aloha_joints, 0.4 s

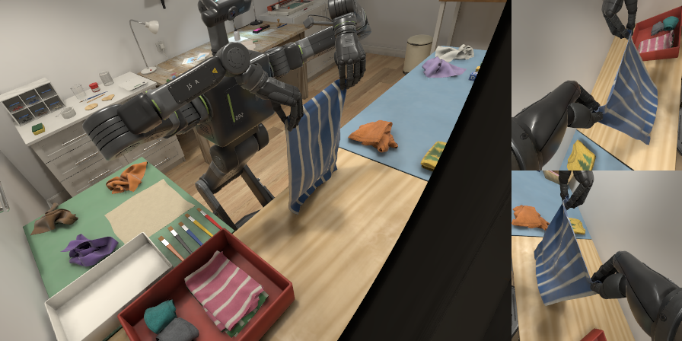R joints 128 48 -89 123 103 -67 36, 358 -80 1198, 3 3 -100, 72 70 4, 0, tips 13 42 125, 21 51 126, 4 50 126, -13 47 122, -27 49 109. L joints 108 61 -66 122 103 -80 23, 361 163 1199, 3 -4 -100, -71 70 -5, 0, tips 13 -42 125, 19 -52 126, 4 -50 127, -12 -47 122, -27 -49 109. Torso joints 310. Base. Camera 841 -563 1619, -63 44 -64, 68 72 -17
[1.883, 1.058, -1.157, 2.134, 1.806, -1.392, 0.407, 0.00, 0.013, -0.042, 0.125, 0.019, -0.052, 0.126, 0.004, -0.050, 0.127, -0.012, -0.047, 0.122, -0.027, -0.049, 0.109, 2.229, 0.846, -1.562, 2.141, 1.797, -1.163, 0.628, 0.00, 0.013, 0.042, 0.125, 0.021, 0.051, 0.126, 0.004, 0.050, 0.126, -0.013, 0.047, 0.122, -0.027, 0.049, 0.109, 0.310, 0.000, 0.000, 0.000]

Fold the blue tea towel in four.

[1.826, 1.037, -1.195, 2.099, 1.687, -1.340, 0.419, 0.00, 0.017, -0.064, 0.115, 0.019, -0.036, 0.120, 0.005, -0.042, 0.122, -0.012, -0.047, 0.122, -0.027, -0.048, 0.109, 2.170, 0.825, -1.606, 2.100, 1.680, -1.122, 0.665, 0.00, 0.017, 0.063, 0.116, 0.020, 0.037, 0.120, 0.005, 0.043, 0.123, -0.013, 0.047, 0.122, -0.028, 0.049, 0.109, 0.310, 0.000, 0.000, 0.000]
